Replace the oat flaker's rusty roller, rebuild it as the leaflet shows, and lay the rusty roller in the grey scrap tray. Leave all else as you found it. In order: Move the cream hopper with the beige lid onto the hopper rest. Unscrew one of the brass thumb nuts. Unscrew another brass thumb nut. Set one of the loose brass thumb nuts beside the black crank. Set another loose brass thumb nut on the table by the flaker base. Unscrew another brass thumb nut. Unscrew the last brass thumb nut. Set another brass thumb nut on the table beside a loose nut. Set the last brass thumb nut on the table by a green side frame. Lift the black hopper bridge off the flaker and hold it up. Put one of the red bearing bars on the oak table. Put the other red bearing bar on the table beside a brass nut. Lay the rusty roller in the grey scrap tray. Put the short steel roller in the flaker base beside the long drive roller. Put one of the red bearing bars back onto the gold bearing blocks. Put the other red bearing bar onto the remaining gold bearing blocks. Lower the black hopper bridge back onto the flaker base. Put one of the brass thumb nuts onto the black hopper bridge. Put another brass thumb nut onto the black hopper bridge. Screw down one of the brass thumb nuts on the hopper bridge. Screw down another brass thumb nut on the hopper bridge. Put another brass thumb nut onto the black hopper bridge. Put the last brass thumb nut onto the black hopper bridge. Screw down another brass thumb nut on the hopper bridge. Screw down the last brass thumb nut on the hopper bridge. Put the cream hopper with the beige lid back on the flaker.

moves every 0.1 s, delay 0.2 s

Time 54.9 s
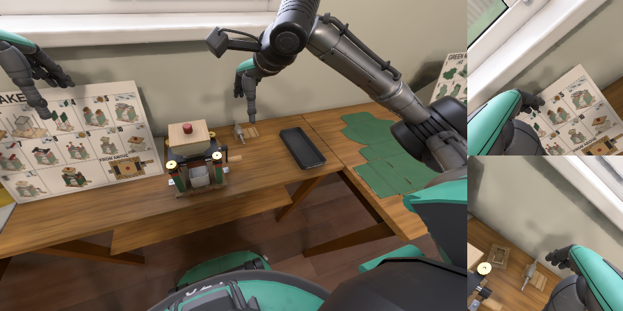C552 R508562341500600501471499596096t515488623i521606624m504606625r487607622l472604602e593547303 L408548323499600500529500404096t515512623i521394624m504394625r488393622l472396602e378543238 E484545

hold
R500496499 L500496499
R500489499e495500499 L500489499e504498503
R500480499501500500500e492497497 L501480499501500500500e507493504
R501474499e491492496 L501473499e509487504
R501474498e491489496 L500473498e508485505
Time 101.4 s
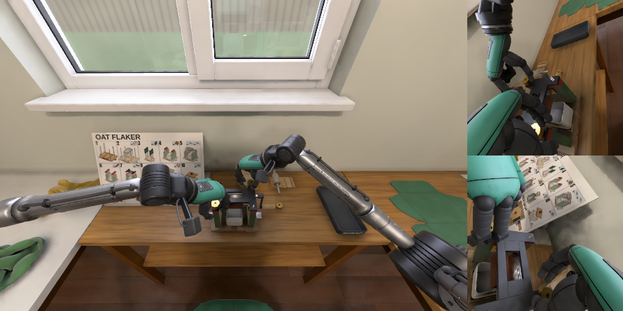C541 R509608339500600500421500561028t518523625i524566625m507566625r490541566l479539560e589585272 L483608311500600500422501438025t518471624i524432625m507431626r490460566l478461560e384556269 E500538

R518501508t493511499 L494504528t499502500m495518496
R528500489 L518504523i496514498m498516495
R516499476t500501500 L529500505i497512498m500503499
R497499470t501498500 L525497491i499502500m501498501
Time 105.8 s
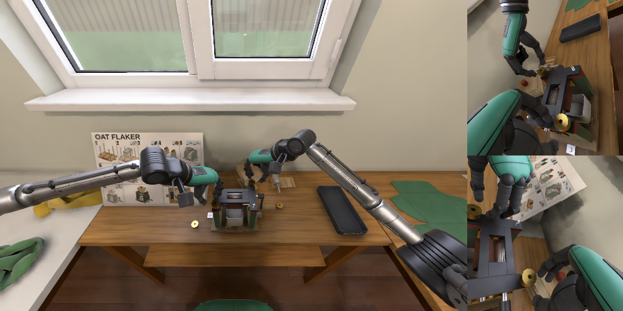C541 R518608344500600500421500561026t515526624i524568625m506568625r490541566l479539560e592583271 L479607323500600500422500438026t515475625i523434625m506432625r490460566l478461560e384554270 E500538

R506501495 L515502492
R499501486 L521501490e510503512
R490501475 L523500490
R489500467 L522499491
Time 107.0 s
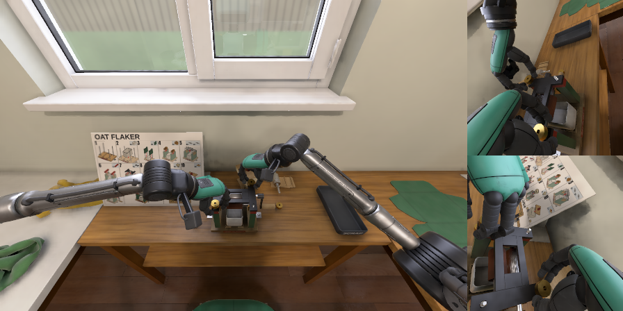C541 R513608339500600500421500561027t515524625i524567626m507565625r490541566l479539560e591585271 L483608314500600500422500438026t516471623i523433625m507427626r490460566l478461560e385555269 E500538

R520499494 L516501507i499513499m500502500
R512500480 L528500498i500508499
R497500472 L526499491i500504499m500499500e513504516
R490500467 L522499491i500499500
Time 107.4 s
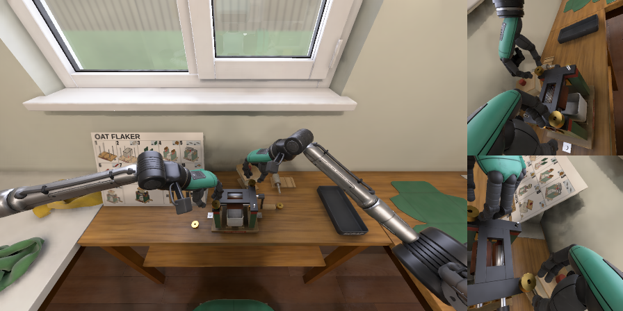C541 R518608343500600500421500561027t515526624i524567626m507567626r490541566l479539560e594584270 L480608320500600500422500437027t515474624i524431626m506433625r490460566l478461560e385554269 E500538

R489501466 L519499493i500497500
R486502484i499489498m501496499 L506499485t501492499
R487501510m501485497 L490498478t499491499
R494499524i500499500m500487496 L479499491t500497500
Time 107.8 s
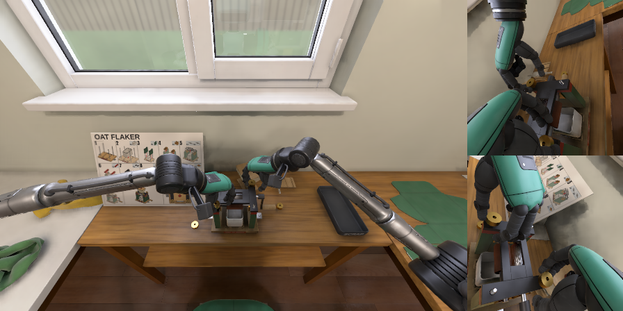C541 R515608331499600501421499561034t515526624i524569626m506580628r490541566l479539560e596585265 L490608316500600500422500437030t516478625i524433625m506432625r490460566l478461560e390556274 E500538

R501499524i500501500m500493497 L475500512
R503500524m501500500 L471501521t500501500
R503500523i500501500m500503501 L471502518t500501500
R511499509 L491502512m499507498
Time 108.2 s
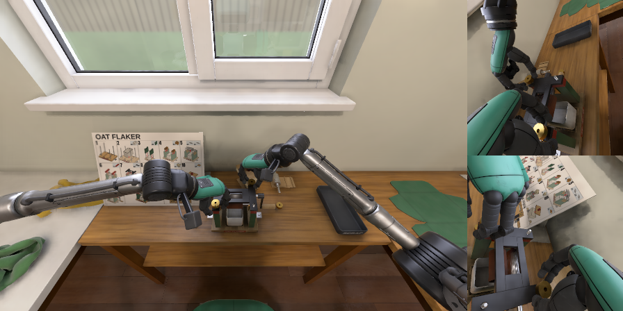C541 R513608339500600500421500561027t516524625i524567625m506565624r490541566l479539560e591585271 L483608314500600501422501438029t515473624i524432625m507426627r490460566l478461560e385554270 E500538

R520499493 L516501506i499512499m500502499
R512499480 L528499498i499507499m500499500
R496500475 L526499491i500505499m500499500
R488501485 L523500491i500499500e512504514
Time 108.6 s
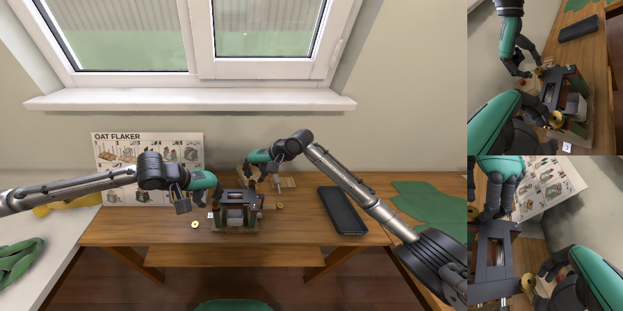C541 R519608342500600500421500561027t515526624i524568625m506568625r490541566l479539560e595584269 L482608320500600500422500437026t515474624i524433625m506433625r490460566l478461560e387555271 E500538

R487501496i501494499 L520499493
Ri500494499 L506498486t503491499i500497501
Ri500498500 L490499480t500493499
R500500500 L480500493t500498499
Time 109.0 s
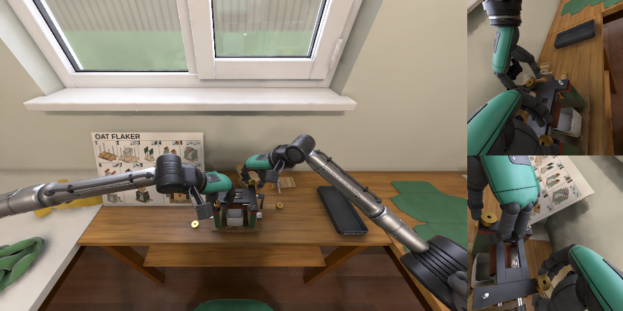C541 R515608337500600500421500561028t515526624i524569625m506568625r490541566l479539560e594585269 L490608317500600500422500437031t515479625i524434625m506432625r490460566l478461560e390556276 E500538

Ri500501500 L475500511t499500500
L470500519t500501500
R499500501 L469501519m499506499
L490501515t500501500m500509498
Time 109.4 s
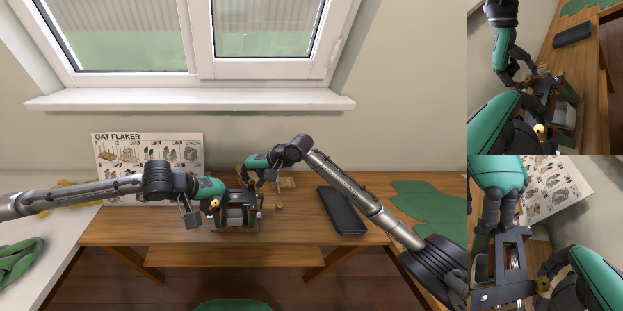C541 R514608338500600500421500561027t515526624i524568625m506568625r490541566l479539560e593585269 L483608314501600500421501438028t515473624i523432626m507427626r490460566l478461560e385554270 E500538

L514501510i496514498
L525500500i498512498m500501500
L522499492i499507498m500499500
L509499491i501500500
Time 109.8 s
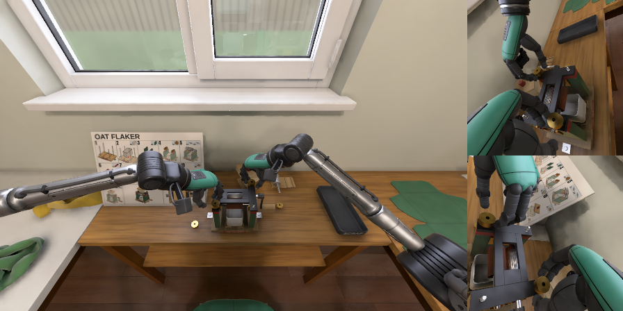C541 R514608338500600500421500561027t515526624i524568625m506568625r490541566l479539560e593585269 L480608320500600500422500438027t515474624i523430626m506433625r490460566l478461560e385554270 E500538

L497499495i501497501m500499500
L493500499t501497500i501496501
hold
hold
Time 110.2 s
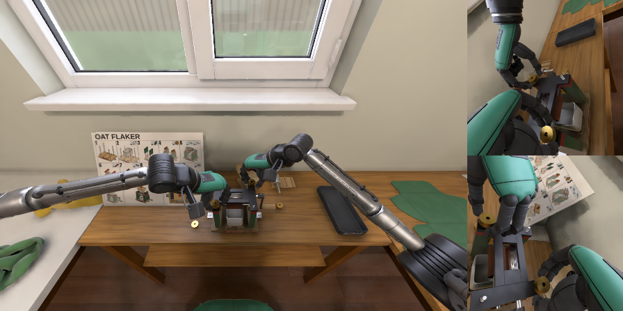C541 R514608338500600500421500561027t515526624i524568625m506568625r490541566l479539560e593585269 L484608317500600500422500438027t515475624i524434625m506432625r490460566l478461560e386555272 E500538

hold
hold
hold
Rt500505500i500496500m500495500 Lt500495500i500505500m500504500
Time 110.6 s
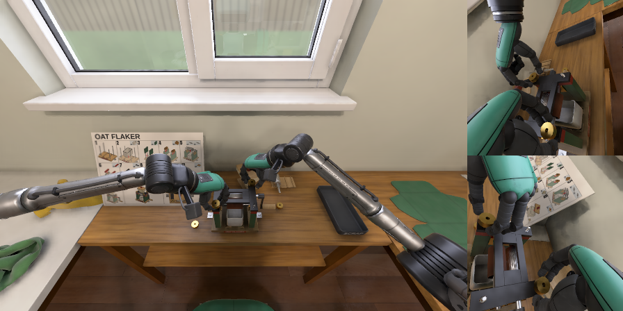C541 R514608338500600500421500561027t515526624i524568625m506568625r490541566l479539560e593585269 L484608317500600500422500438027t515474624i524432625m506432625r490460566l478461560e386555271 E500538

hold
Rt500505500i500495500 Lt500495500i500505500m500504500
Rt500499500i499500500m500495500 Lt500500499i500501500m500499500
Rt500504499i499498500m500498500 Lt501493498i499504499m500503499r500500499l501500499
